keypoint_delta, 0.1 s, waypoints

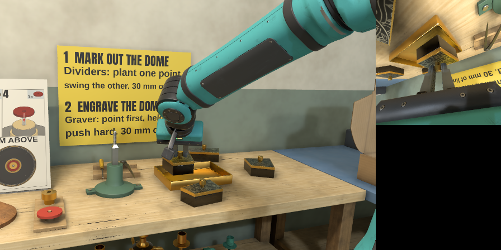R -9 246 888, 3 71 70, -100 0 4, 15. Camera 338, 1 19 98, 100 -5 0

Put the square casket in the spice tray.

R497508500492499500521500500
